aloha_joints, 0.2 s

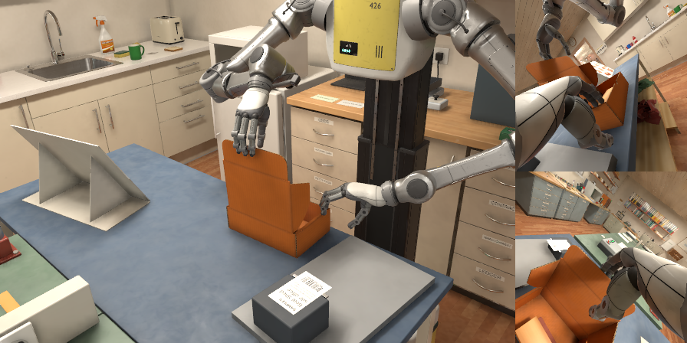R joints 46 34 -57 126 18 -86 61, 587 -21 1123, 16 7 -98, 92 35 17, 66, tips 12 10 134, 25 92 135, 6 92 136, -11 93 132. L joints 15 60 -69 112 16 6 20, 443 143 907, 22 -46 -86, -36 78 -51, 68, tips 12 -10 134, 25 -93 135, 7 -94 135, -11 -92 132. Torso joints 899. Base. Camera 1350 741 1592, -63 -63 -45, -68 73 -6
[0.268, 1.041, -1.201, 1.953, 0.276, 0.097, 0.355, 0.65, 0.012, -0.010, 0.134, 0.025, -0.093, 0.135, 0.007, -0.094, 0.135, -0.011, -0.092, 0.132, 0.798, 0.587, -1.000, 2.190, 0.319, -1.492, 1.073, 0.64, 0.012, 0.010, 0.134, 0.025, 0.092, 0.135, 0.006, 0.092, 0.136, -0.011, 0.093, 0.132, 0.899, 0.000, 0.000, 0.000]

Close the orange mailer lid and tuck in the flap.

[0.275, 1.035, -1.209, 1.945, 0.277, 0.085, 0.357, 0.64, 0.012, -0.009, 0.134, 0.025, -0.092, 0.135, 0.007, -0.092, 0.135, -0.011, -0.093, 0.132, 0.768, 0.587, -1.017, 2.263, 0.284, -1.546, 1.095, 0.64, 0.012, 0.009, 0.134, 0.025, 0.092, 0.135, 0.006, 0.093, 0.136, -0.011, 0.093, 0.132, 0.899, 0.000, 0.000, -0.001]
